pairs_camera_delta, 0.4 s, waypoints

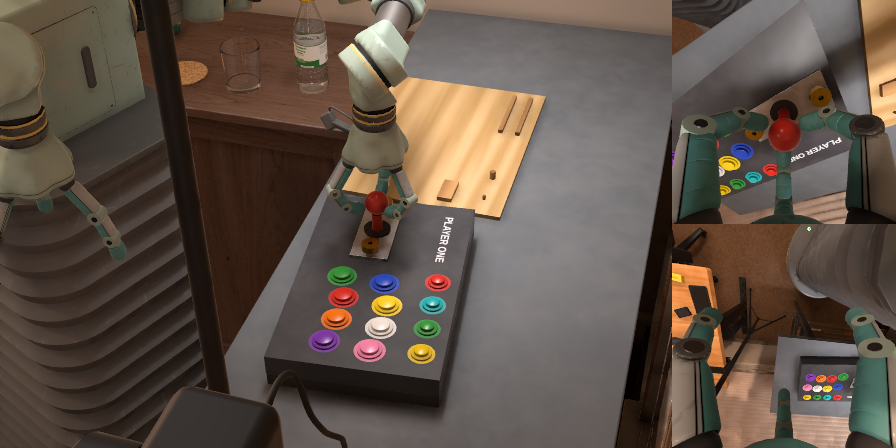R -331 21 1213, 4 79 62, 67 -48 57, 142, tips 0 -82 147, 71 41 147, -71 41 147. L 59 -23 1523, 4 78 62, 26 -61 75, 38, tips 0 27 133, 23 -14 133, -23 -14 133. Base. Camera 1022, -5 -79 -61

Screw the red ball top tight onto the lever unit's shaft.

R: position x=+0 y=+0 z=+0 | L: position x=+0 y=+0 z=+0 rotation rx=-1.3 ry=-21.5 rz=-16.6 grip=-1 thumb thumb_x=+0 thumb_y=+0 thumb_z=+0 index index_x=+0 index_y=+0 index_z=+0 middle middle_x=+0 middle_y=+0 middle_z=+0 | base forward=+0 left=+1 turn_left=+0.0
